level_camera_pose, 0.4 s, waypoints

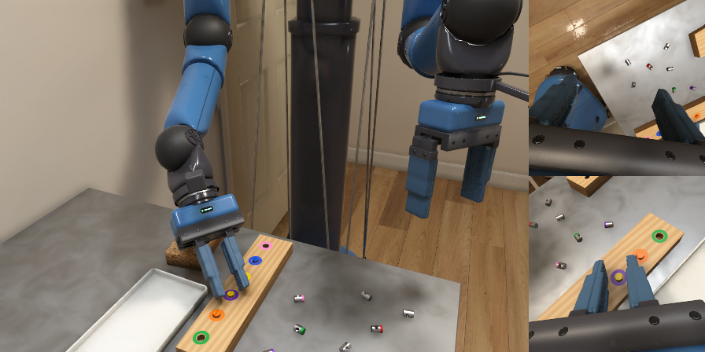R -60 423 443, 36 62 -70, -89 0 -46, 26. L 222 293 454, -4 99 -17, -86 -12 -49, 94. Camera 464, -1 49 87, 100 3 0
R485606361536562430411500454026 L555573363496599483414488451094

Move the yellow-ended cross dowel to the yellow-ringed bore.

R485606361536562430411500454008
